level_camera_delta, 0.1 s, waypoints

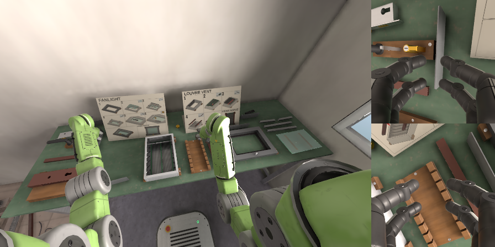R 113 607 413, -6 93 37, 95 17 -27, 36, tips 18 -26 147, 18 26 147, -18 26 147, -18 -26 147. L -580 648 441, -41 87 28, 91 38 18, 18, tips 19 17 146, 18 -17 146, -18 -17 146, -18 17 146. Base. Camera 746, 0 76 65, 100 0 0

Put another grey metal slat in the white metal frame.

R501500500t500500501i500500500m500500500r500500500 L491508502499502503501t500500500i500500500m500500500r500501500 B501499500
